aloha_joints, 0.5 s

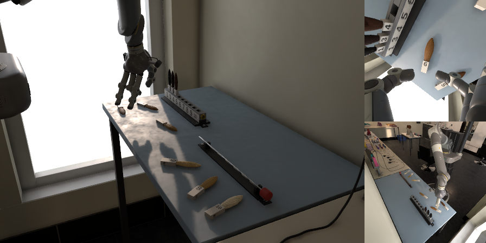R joints -9 63 41 88 128 -39 58, 603 420 81, 20 21 -96, -84 -46 -27, 42, tips 0 -34 158, 30 125 157, 0 32 160, -30 125 157. Torso joints 891. Camera 130 -786 500, 43 81 -40, 88 -48 -2
[-0.158, 1.093, 0.708, 1.542, 2.238, -0.682, 1.018, 0.28, 0.000, -0.034, 0.158, 0.030, 0.125, 0.157, 0.000, 0.032, 0.160, -0.030, 0.125, 0.157, 0.891]

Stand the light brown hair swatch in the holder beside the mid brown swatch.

[-0.133, 1.108, 0.737, 1.631, 2.334, -0.520, 1.201, 0.28, 0.000, -0.035, 0.159, 0.030, 0.125, 0.157, 0.000, 0.032, 0.160, -0.030, 0.125, 0.157, 0.891]
